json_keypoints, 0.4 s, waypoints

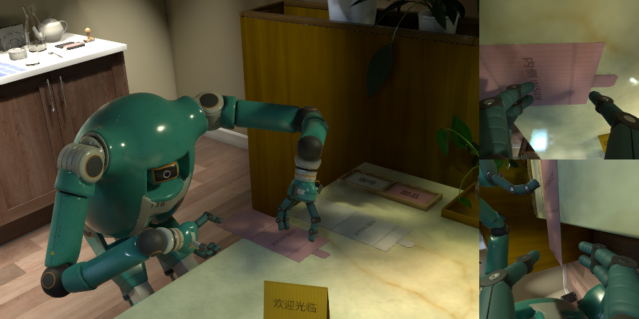R 369 -26 779, 2 94 -34, -1 -34 -94, 60, tips 0 -39 145, 12 38 146, -12 38 146. L 552 115 792, 3 -32 -95, 100 -6 5, 85, tips 0 56 146, 12 -46 146, -12 -48 147. Base. Camera 1488 -1017 1687, -65 64 -41, 72 69 -7
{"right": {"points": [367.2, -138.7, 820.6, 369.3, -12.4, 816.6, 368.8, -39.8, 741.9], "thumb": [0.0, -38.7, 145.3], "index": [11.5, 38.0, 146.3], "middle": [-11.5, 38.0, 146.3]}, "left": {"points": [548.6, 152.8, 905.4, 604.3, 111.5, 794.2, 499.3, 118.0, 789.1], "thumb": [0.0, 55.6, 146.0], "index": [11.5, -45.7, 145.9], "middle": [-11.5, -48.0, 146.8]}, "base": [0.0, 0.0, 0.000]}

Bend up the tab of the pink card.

{"right": {"points": [366.2, -138.9, 820.6, 368.3, -12.4, 816.9, 367.9, -40.1, 741.6], "thumb": [0.0, -39.0, 145.3], "index": [11.5, 38.4, 146.3], "middle": [-11.5, 38.4, 146.3]}, "left": {"points": [576.2, 143.8, 905.6, 608.3, 97.2, 793.1, 538.4, 127.7, 786.6], "thumb": [0.0, 41.9, 140.8], "index": [11.5, -32.5, 132.6], "middle": [-11.5, -29.5, 131.1]}, "base": [0.1, 0.0, 0.000]}
